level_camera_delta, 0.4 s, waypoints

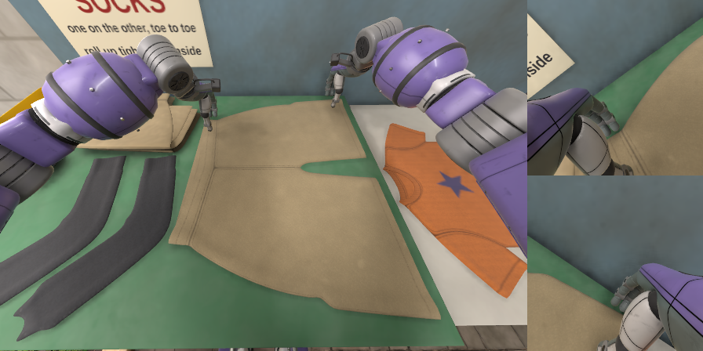R 233 341 565, 0 100 0, 0 0 100, 51, tips 15 14 124, 21 81 125, 4 80 125, -12 81 122. L -160 341 447, 0 100 0, 0 0 -100, 51, tips 15 -14 124, 21 -80 125, 4 -80 125, -12 -81 122. Base. Head 0 55. Camera 1197, 0 82 57, 100 0 0

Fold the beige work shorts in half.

R500518500500500500499t500500500i500500500m500499500r500500500 L500518498500500500501t500501500i500500500m500500500r500500500
